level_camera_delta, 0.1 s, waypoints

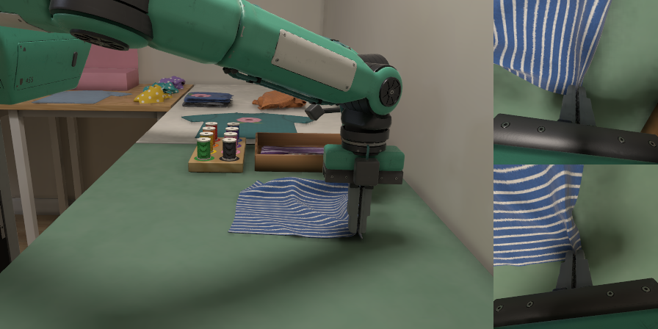R 173 297 655, 0 100 -1, 100 0 -7, 3. L 212 296 842, 0 100 0, 2 0 100, 3. Base. Camera 321, 0 29 96, 100 -1 0

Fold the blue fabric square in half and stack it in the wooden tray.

R503503500500500500501 L503503500501500500499 B500500500
